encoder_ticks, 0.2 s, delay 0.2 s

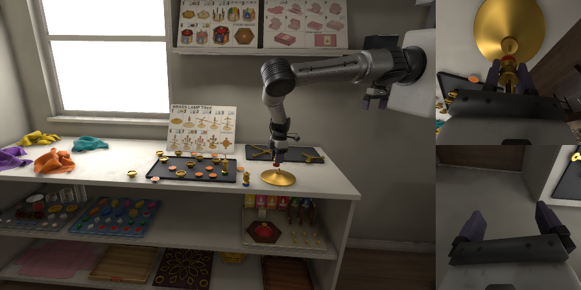R joints 75 40 -82 116 79 -94 75, 453 -149 306, 0 0 -100, 1 100 0, 94. L joints 54 85 -101 114 63 -50 128, 291 476 106, 0 0 -100, -100 1 0, 31. Torso joints 582. Base. Camera -707 966 570, 92 -19 -35, -19 -98 1
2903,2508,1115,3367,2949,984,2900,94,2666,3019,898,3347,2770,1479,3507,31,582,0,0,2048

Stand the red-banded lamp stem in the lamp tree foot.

2904,2508,1116,3367,2950,983,2900,94,2700,3000,854,3363,2743,1477,3554,20,581,0,0,2048
